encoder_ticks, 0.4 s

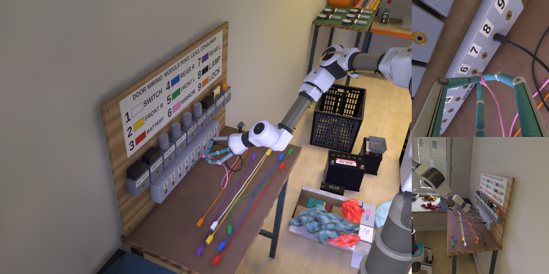R joints 68 47 -120 94 -7 -50 -62, 692 -260 83, 78 -8 -62, -61 6 -79, 6, tips 0 -5 198, 11 6 199, -10 5 199. Torso joints 485. Base. Camera 268 869 1025, 29 -76 -58, -93 -36 0
2819,2584,685,3115,1972,1485,1341,6,0,-5,198,11,6,199,-10,5,199,485,0,0,2048

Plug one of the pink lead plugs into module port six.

2822,2573,689,3088,1984,1504,1336,16,0,-1,196,-20,-2,185,22,-2,184,485,0,0,2048
